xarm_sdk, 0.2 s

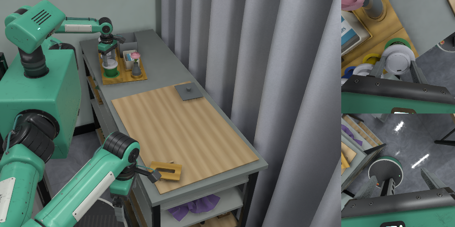R 355 -373 259, -1 0 -100, -23 -97 0, 110. L 193 667 114, 0 0 -100, -52 -86 0, 59. Base. Camera 450 -997 1080, 4 78 -63, 100 -4 1
right.set_servo_cartesian([355.4, -373.3, 258.5, 179.9, 0.6, -13.3])
right.set_gripper_position(850)
left.set_servo_cartesian([192.7, 667.3, 114.1, -179.8, -0.1, -31.1])
left.set_gripper_position(460)
base.move(0.0, 0.0, 0.0)

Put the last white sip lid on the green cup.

right.set_servo_cartesian([355.6, -372.5, 259.3, 180.0, 0.6, -13.3])
left.set_servo_cartesian([191.7, 667.6, 114.3, -179.7, 0.0, -31.1])
left.set_gripper_position(568)
